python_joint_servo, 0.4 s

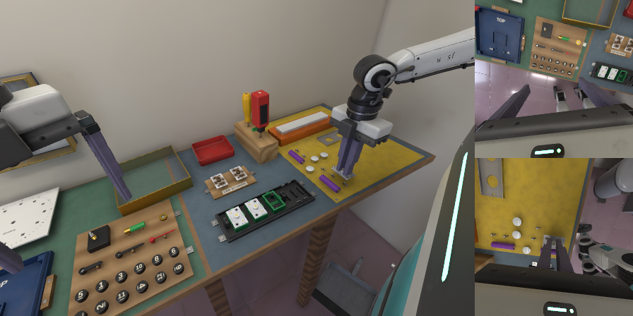R joints 80 95 -99 131 -102 75 -30, 285 -387 53, 1 0 -100, -93 37 0, 12. L joints 109 34 -96 93 -74 94 -122, 478 156 243, 0 0 -100, 0 -100 0, 128. Torso joints 389. Base. Camera 179 126 474, 56 -55 -62, -74 -66 -9
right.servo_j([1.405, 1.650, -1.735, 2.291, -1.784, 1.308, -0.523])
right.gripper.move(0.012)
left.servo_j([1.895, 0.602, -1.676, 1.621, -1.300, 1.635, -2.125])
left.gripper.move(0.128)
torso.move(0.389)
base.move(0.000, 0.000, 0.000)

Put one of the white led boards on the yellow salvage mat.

right.servo_j([1.370, 1.796, -1.735, 2.260, -1.773, 1.264, -0.698])
right.gripper.move(0.000)
left.servo_j([1.895, 0.601, -1.677, 1.622, -1.301, 1.636, -2.124])
